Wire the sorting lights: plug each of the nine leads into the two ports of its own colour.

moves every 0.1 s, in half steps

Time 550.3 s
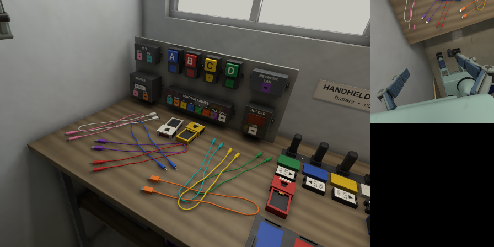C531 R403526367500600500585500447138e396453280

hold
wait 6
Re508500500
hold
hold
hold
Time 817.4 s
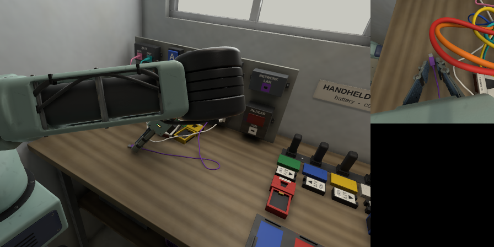C531 R468622408443582511518500598018e511528322

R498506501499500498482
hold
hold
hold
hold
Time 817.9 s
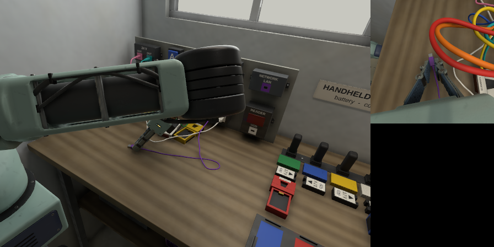C531 R468622408444582510518500598014e511528322

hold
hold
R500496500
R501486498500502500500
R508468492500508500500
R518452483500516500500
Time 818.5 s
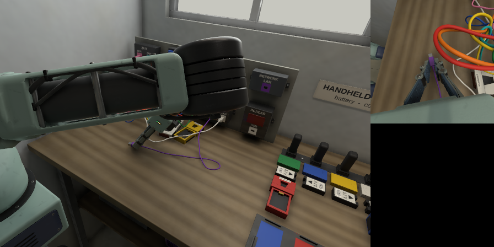C531 R469617407445582513523500597015e511525320

R529438469501530502500e492454425
R537430459501542502500e484444401
R544428447500552500500e469432384
R549430443498558501500
R556432448499560502500
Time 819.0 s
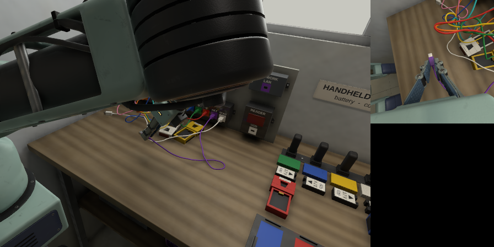C531 R481598394457583536564500577015e504507292

R565436458501560502500
R574442474500560500500
R582448488498560501500
R592450502498560501500
R596454511500560500500
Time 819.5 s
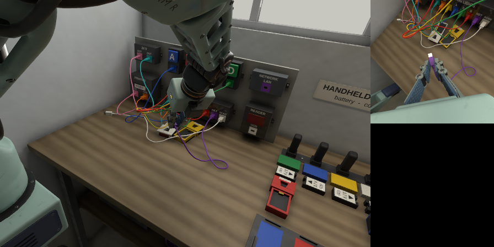C531 R500584389480583552594501535014e488489278

R601456514500562500500
R599456513499560498500
R599454513499560498500
R599454513499562498500
R596458518499556498500
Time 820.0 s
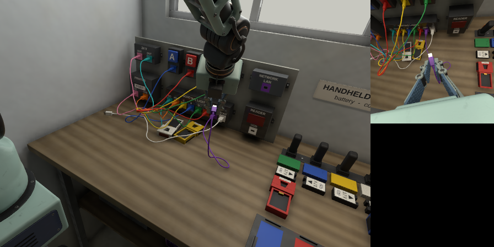C531 R528572393512583555597501478014e476473290

R589464524499546498500
R585472531499532498500
R576480538499520498500
R572486545
R567490550
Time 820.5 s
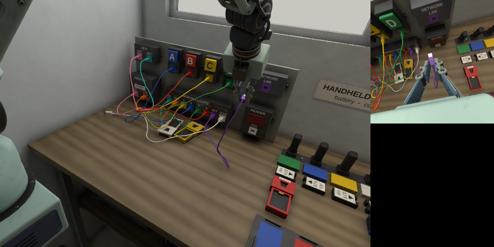C531 R552564403526583549588500452014e479472307

R567492550e551542536
R563494549e547544537
R559498549502502499500e540544541
R550500547e532540541
R538502540e524532537
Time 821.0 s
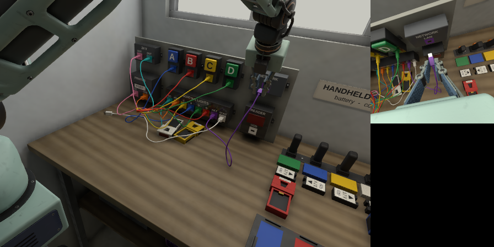C531 R568563416526583549588501452014e491484318

R525504533e516524529
R514504523e510516520
R508504514e505510511
hold
hold
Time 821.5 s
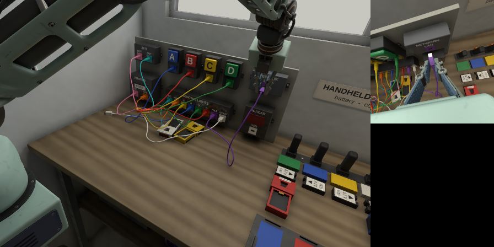C531 R571564421527583549588501452014e494489323

hold
hold
R501500502496502501500
R499498504491504505500
R498498507489504505500
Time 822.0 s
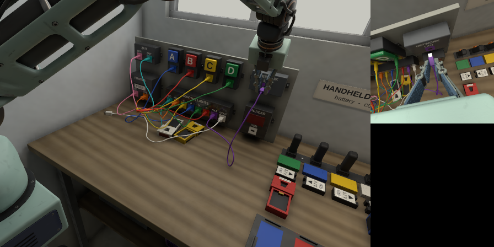C531 R571564421526585545587500450014e494489326

R500500506489504505500
hold
R500500500498502501500
hold
R500498500
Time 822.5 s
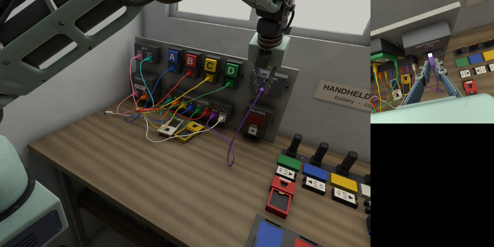C531 R571564422525588541586500449014e494490330

hold
hold
R503500503
R507500504
R510500506
R510500506
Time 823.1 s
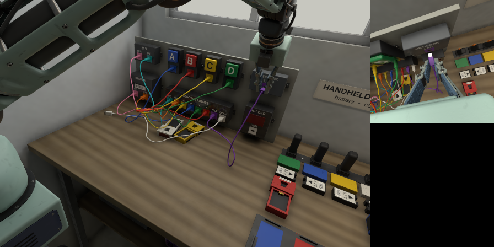C531 R572564422525588541586500449014e494491331

R508500508
R506500509
R506498509
R505498509
R505500511502500499500
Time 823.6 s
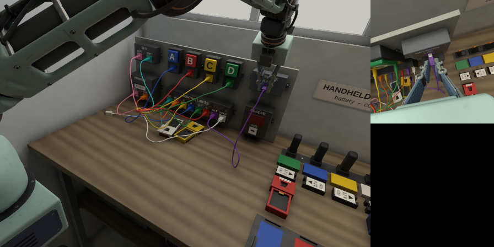C531 R574564425525588541586500449014e495494334

R507500512
R507500512
R508498514501500498500
R509498516503500497500
R511498520505500497500
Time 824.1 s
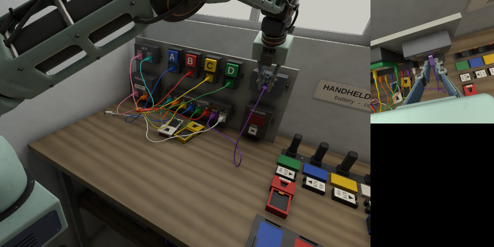C531 R575564426524588541586500449014e496496336

R512496522
R513496524507500496500
R515494525
R516494529509500494500
R519494532
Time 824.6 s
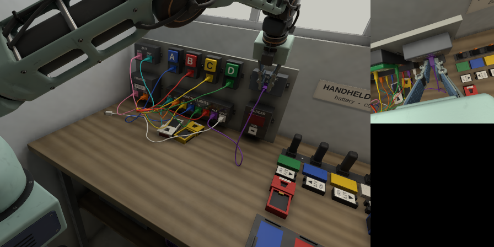C531 R575564427524588542586501449015e497498337

R520492534
R522492537511502493500
R522492537
R518494530511500493500
R503504503498500501500
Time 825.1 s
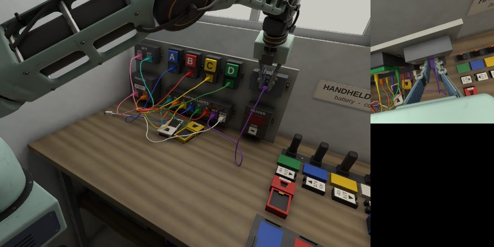C531 R576563429524587542586501449014e497499339

hold
hold
hold
hold
hold
R502502501
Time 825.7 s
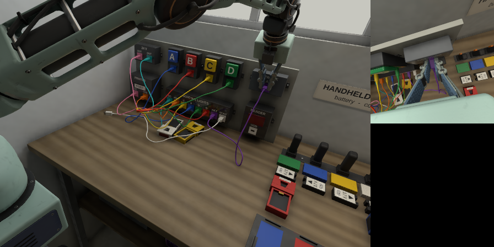C531 R576563429524588542586500449014e497499339

hold
hold
hold
R500500500
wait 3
R500500500500500500511
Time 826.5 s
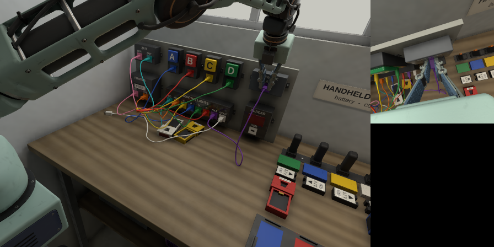C531 R576563429524588542586500449014e497498338

hold
hold
hold
hold
R498496499
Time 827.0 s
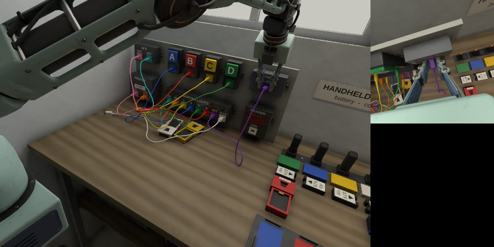C531 R576563429524588542586500449025e497498338

R494490491
R480478480
R463470471502498499500
R443474466502496499500
R429484465502494499500
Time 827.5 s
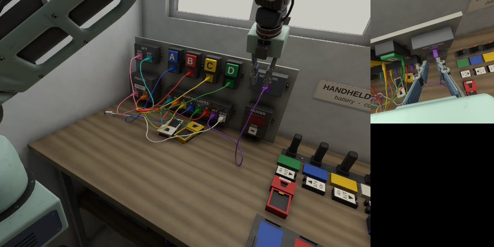C531 R566558422524587543587500451025e492487329

R416502471502490499500
R408520475500488500497
R408538481500488500500
R405550484501488502500
R405552484499488502500
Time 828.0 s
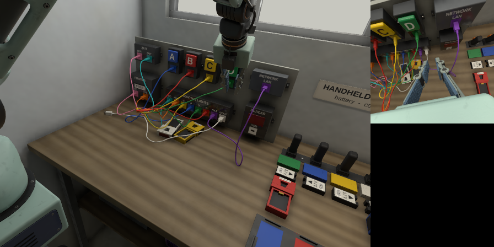C531 R541566416520586547592500460022e480473318

R407552486499486502500
R408552487499486502500e485486483
R409552485498488501500e484488488
R407550486500488500497e482488494
R408550487501486502500e484488500
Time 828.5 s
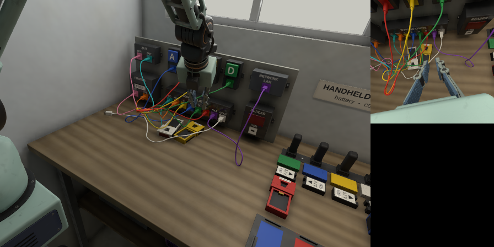C531 R516580412515586549596500471020e474469315

R407552486499486502500e486490508
R411550486498488501500
R412552488500488500500
R420554495501488502500
R429556498502488501500
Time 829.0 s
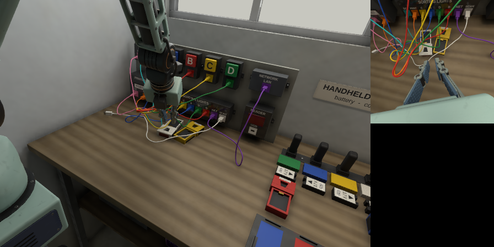C531 R492594410509586551598500483019e470466320

R436556503502490501500
R441556505502490499500
R450554507504492499500
R455548508504492499500
R464538505502494499500
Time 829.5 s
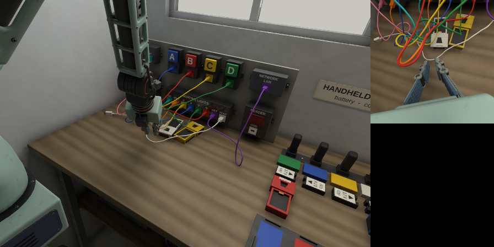C531 R478609412505584554600500491019e470470336

R474528503500496500500
R484518502
R494508502500498500500
R498502501
hold
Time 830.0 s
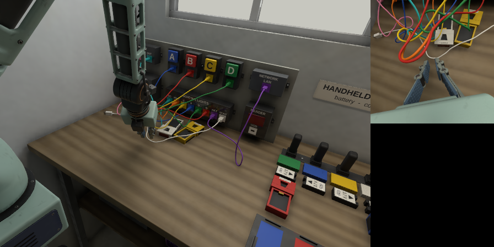C531 R475612412504584554600500493019e470472341

hold
R499504511496496501500
R499508521492490502500
R501514533488484501500
R501518541485482500500
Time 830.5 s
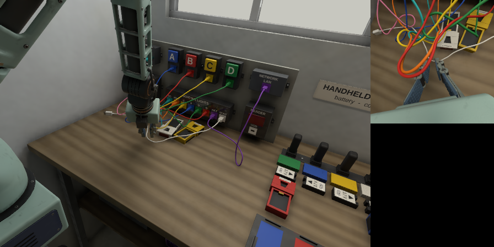C531 R475614418499587549600501502019e473474342

R499522544485482500500
R500524537489486499500
R500526525
R499524513498498499500
R500520506
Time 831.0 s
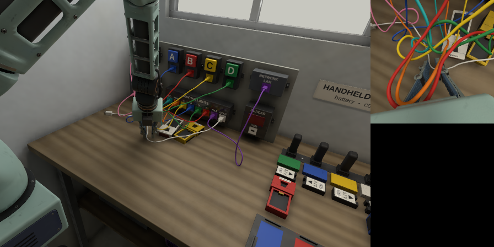C531 R475621425495591542599500510019e476481351

R501514502
R500508500
R500504500500500500497
hold
R500504500500500500490
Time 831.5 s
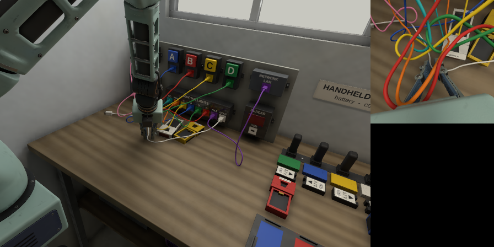C531 R475622425496591542599500510015e476482352

R500504500500500500484
R500502500
hold
hold
hold
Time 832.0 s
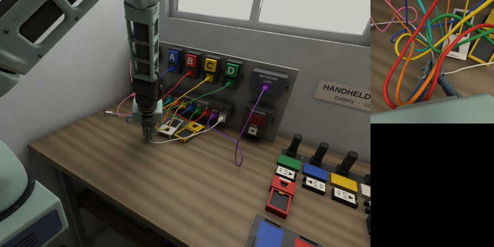C531 R475622425496591542599500510002e476482352

hold
hold
hold
hold
R502498493500496500500
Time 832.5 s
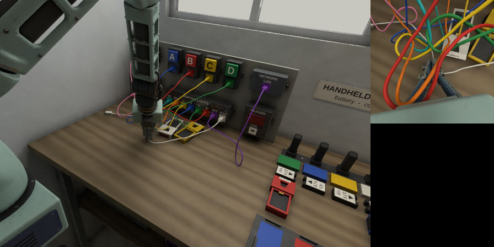C531 R475622425495591542599500510002e476482352

R505496486500492500500
R506492476500486500500
R508488467500480500500
R512486461501474502500
R515488457501468502500
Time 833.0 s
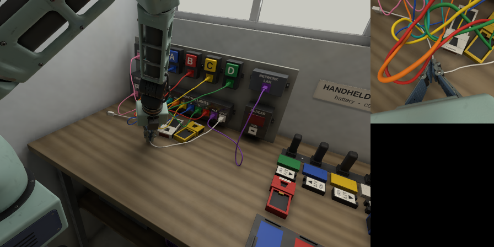C531 R477619417488591540596500528002e485484340

R518490458501466502500
R518492458500464500500
R520494457500464500500
R525494456500464500500
R531496454501464502500
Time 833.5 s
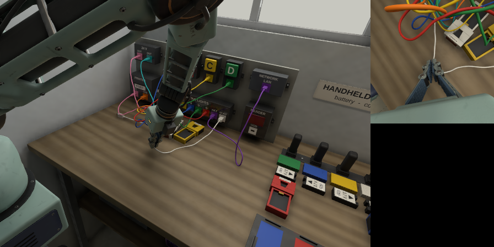C531 R483617404475591534581500559002e499494317

R537496453501462502500
R539498452500464500500
R539498452500464500500
R539498454498466501500
R542500458498470501500
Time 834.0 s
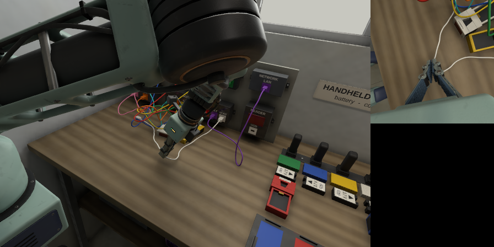C531 R494616391464590524557501582002e505506302

R545500461499472498500
R548500464499476498500
R549502466500478500500
R549502466500478500500e509530487
R551502466500478500500
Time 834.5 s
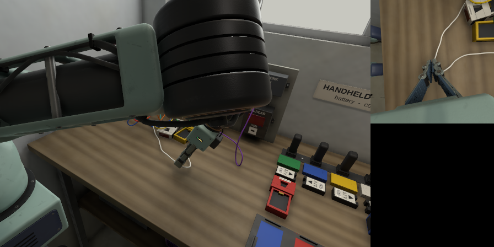C531 R507616381460590516537500593002e507514297

R552504471499480498500
R557506474498482499500
R558506476498484499500
R556506479500486500500
R554506479500488500500
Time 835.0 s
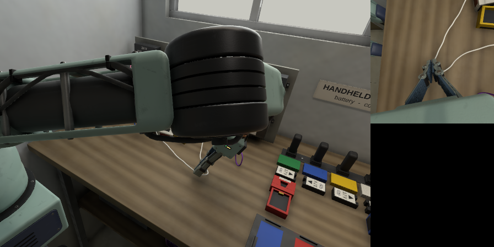C531 R523618375458590509522500598002e510520299

R540506485499490498500
R525504491499494498500
R511500495
hold
hold
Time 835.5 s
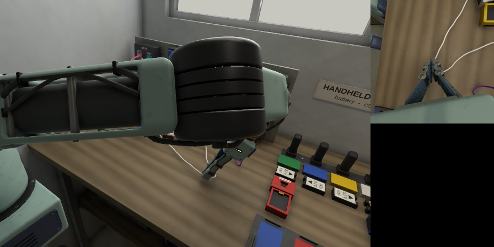C531 R527618373458590507518500598002e510522301

hold
R494504508500502500500
R487506514500506500500
R479510522500512500500e499502496
R474510528500514500510e499502496
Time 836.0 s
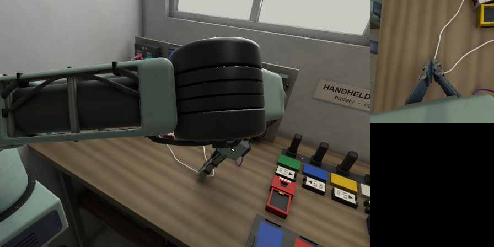C531 R524620376459591510524500597003e510522301

R474510526500514500507
R479508522502512499516
R489506511
R495502503500502500500
R499498502
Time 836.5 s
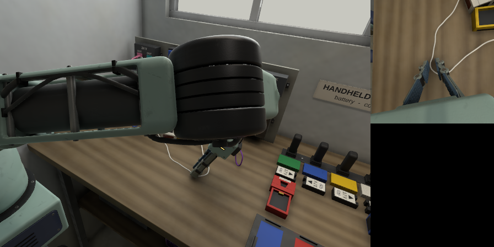C531 R520621380460591513531500595021e510522301

R499494502
R495480505500504500500
R489468513500508500500
R477466529501516502500
R464474543501524504500
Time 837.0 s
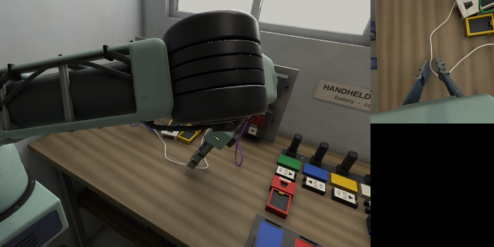C531 R517615385460590517539500592021e509518301

R454480554503532505500
R450484559503536505500
R450490559503538505500e495482503
R453496558503536505500
R455502558505536505500
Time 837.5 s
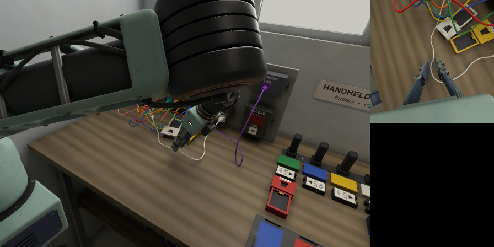C531 R503612401465588532568500573021e507511303

R459506555505534503500
R466504544503528503500
R475502531502520501500
R490502515502512501500
hold
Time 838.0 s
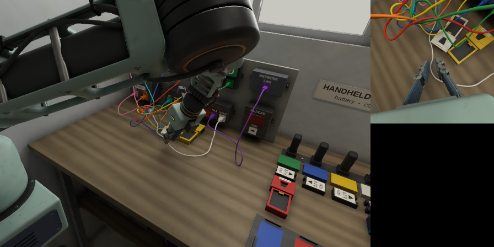C531 R497613410470587541581500558021e505506308

R500500500500500500500
hold
hold
hold
hold
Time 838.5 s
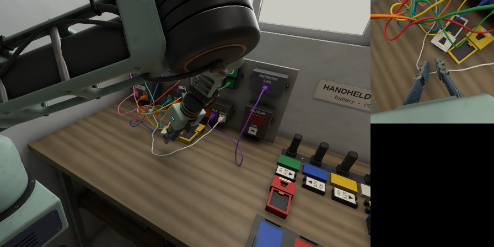C531 R497613410471587540581500559021e505506308

hold
hold
R490500503502508501500
R479502506505516503500
R467502509507526504500
R460504513510534506500
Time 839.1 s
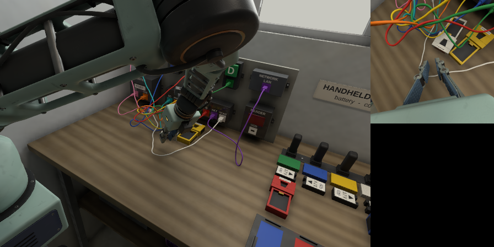C531 R492613411474585546587500549021e504503308

R457506516512536505500
R458506520512538505500
R460508527514538505500
R464508535513534503500
R471512537511530501500
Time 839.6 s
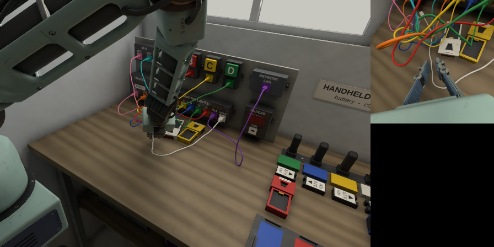C531 R481616417489577563599500517021e496490323

R479516537510522499500
R490520532506512498500
R496522524
R498520517
R501516510500500500500
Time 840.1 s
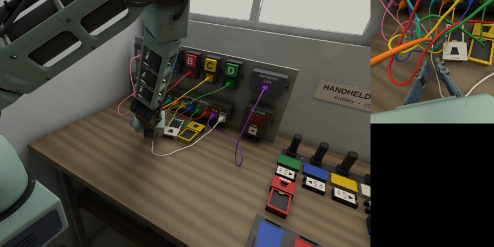C531 R478621425496574567600500506021e493492337

R501510504
hold
hold
R500502500500500500479
hold
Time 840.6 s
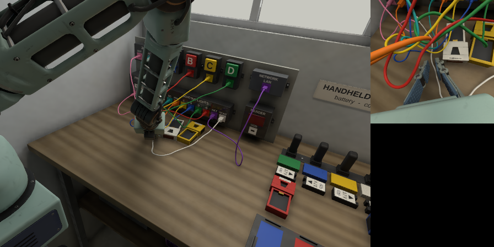C531 R478622426496574567600500506016e493493338

hold
hold
hold
hold
hold
hold
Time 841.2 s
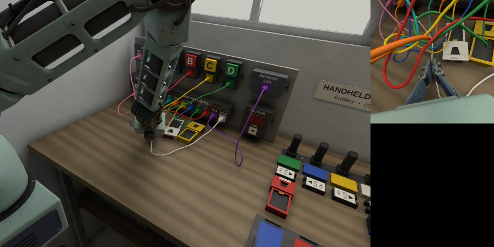C531 R478622426496574567600500506002e493493338

R498494492
R498486484
R496480470
R494478460498500501500
R491480451
